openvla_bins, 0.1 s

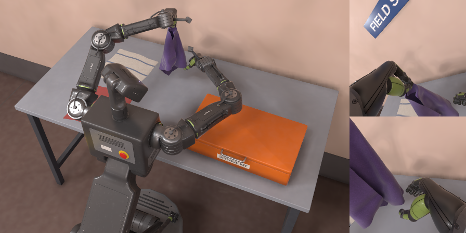R 74 -276 2141, -58 29 76, 45 -67 60, 52, tips 15 14 124, 21 81 125, 4 82 125, -13 82 122, -28 84 109. L -4 -456 1985, 8 35 93, -7 94 -34, 0, tips 12 -41 124, 21 -44 124, 4 -54 127, -13 -47 122, -28 -49 109. Base. Camera 1562, -2 -67 -74

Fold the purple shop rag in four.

123 128 132 128 128 128 141 128 124 128 128 129 128 128 128 128 128 128 128 128 128 128 128 128 128 128 128 128 0 128 128 128 128 128 128 128 128 128 128 128 128 128 128 128 128 128 128
